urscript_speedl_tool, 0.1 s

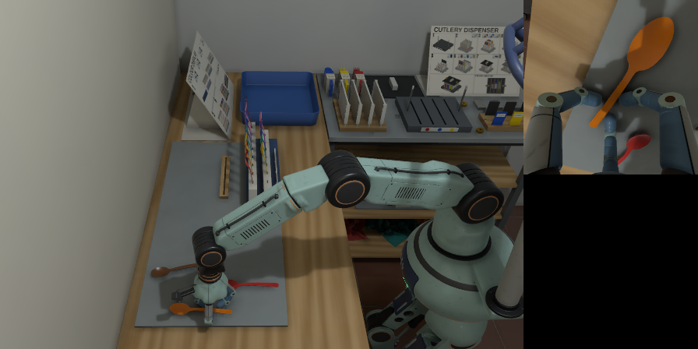R -114 1115 747, -2 100 -1, 3 1 100, 28, tips 0 -22 133, 19 11 133, -20 11 133. Base. Camera 1973, 1 65 76, 100 -2 0

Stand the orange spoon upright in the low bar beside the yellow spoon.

speedl(in_tool([0.022, 0.002, -0.041, 0.03, -0.04, 0.00]), a=5)
rq_move(203)
set_thumb([0.000, 0.000, 0.000])
set_index([0.000, 0.000, 0.000])
set_middle([0.000, 0.000, 0.000])
set_base([0.000, 0.000, 0.00])
